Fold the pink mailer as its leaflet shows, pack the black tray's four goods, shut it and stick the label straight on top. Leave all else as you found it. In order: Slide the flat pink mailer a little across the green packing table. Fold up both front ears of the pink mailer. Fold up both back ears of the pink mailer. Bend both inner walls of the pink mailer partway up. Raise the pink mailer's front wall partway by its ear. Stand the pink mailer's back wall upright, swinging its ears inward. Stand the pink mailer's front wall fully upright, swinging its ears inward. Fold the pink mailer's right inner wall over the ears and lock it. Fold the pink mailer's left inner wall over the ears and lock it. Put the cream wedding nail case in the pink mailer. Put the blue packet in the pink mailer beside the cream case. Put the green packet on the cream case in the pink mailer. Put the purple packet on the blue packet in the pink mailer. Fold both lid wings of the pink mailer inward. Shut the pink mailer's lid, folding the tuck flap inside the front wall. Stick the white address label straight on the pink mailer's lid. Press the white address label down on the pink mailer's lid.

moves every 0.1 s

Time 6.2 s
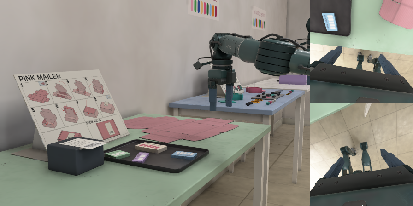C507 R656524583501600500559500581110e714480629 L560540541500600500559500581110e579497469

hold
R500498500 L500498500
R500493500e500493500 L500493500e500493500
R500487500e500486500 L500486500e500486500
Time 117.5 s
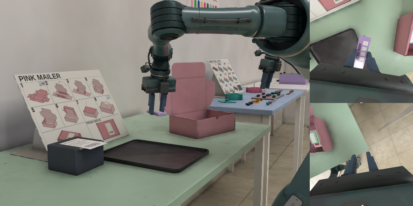C507 R629535643485598515571500570030e711469634 L505547555491598518590500545031e512474477

L532503557500486500500e497502563
L540504553501491500500e502501561
L543504549501494500500e506500556
L546504546501496500500
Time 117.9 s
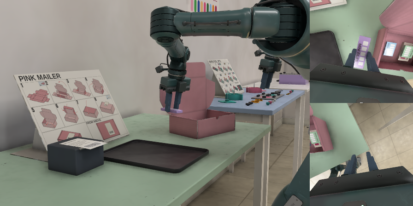C507 R629535643485598514571500570030e711469634 L522549581487598516579500561031e513475502

L546504545500497500500
L543504542500497500500
L537504537500497500500
L530503530501498500500e517502534
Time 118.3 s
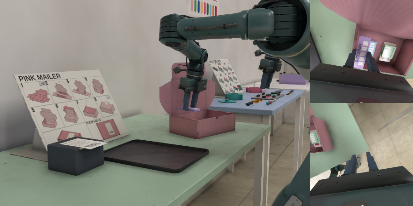C507 R629535643485598514571500570030e711469634 L539550599486598515576501565031e520478523

L524502523
L513501513
hold
hold
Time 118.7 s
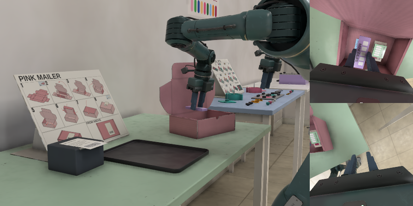C507 R629535643485598514571500570030e711469634 L546551605486598516576500565031e524478530

hold
hold
L500510500
L499521499
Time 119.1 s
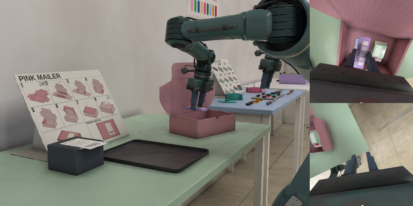C507 R629535643485598514571500570030e711469634 L546552605486598516576500565031e524479530

L499532499
L500534500
L500533500
L500528500500499500511e505514503
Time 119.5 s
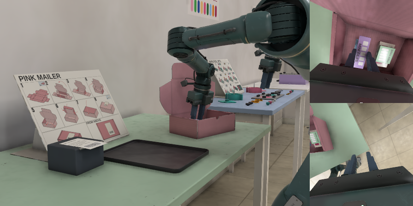C507 R629535643485598514571500570030e711469634 L546566605486598515576500565031e526487531

L500521500e504508503
L500515500
L500509500
hold
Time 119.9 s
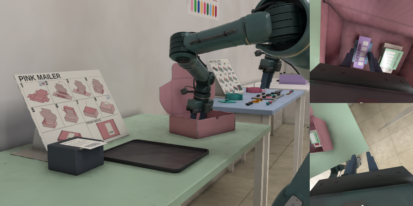C507 R629535643485598514571500570030e711469634 L546573605486598515575500566041e527490532

hold
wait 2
L500487500500500500503
L500471500
L498455499501502500500
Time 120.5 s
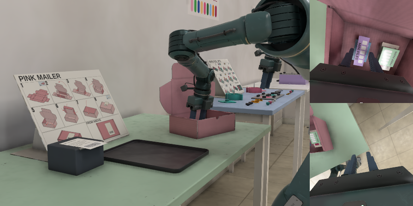C507 R629535643485598514571500570030e711469634 L546567605486598516575500566044e526487532

R498499501500499500514 L495450495502504500500
R489497505501491504500 L486456487505511500500e480472469
R480494510501482509500 L477466478508518499500
R476492512500477511500 L472478472510523499500
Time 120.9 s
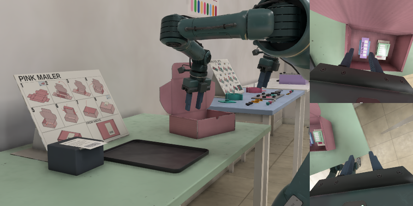C507 R625533645478597513561504579044e711469634 L541549599490596524584496554044e518477519

R475491513500476511500 L471483471511524499500
R474491513501477512500 L472486472511524500500
R474491512501477512500 L472486472511524500500
R476491511501476511500 L473485474511524499500
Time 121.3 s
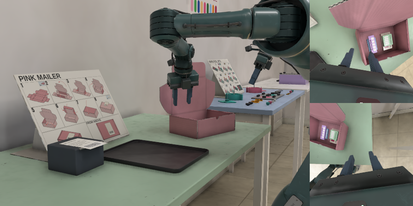C507 R614530651459591503531511594044e709469635 L529542588502591541597489521044e512476494

R475490512501476512500 L472485476511524499500
R475491512500476512500 L472483484511525500500
R476491511500476512500 L473482493511525500500
R477491511501476512500 L474480502511524500500
